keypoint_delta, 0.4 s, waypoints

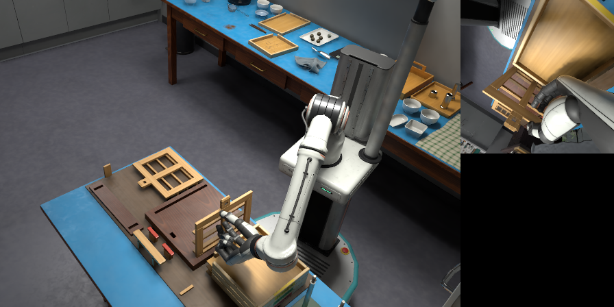R 59 1065 916, -63 3 78, 4 100 0, 35, tips 22 38 177, 34 95 178, 9 95 178, -14 57 93, -30 55 85. Base. Camera 1255, 5 65 76, 100 -7 0

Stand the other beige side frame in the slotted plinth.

R482458454588516548562504534t500501500i500499500m500500500r500500500l501500500 B500500500
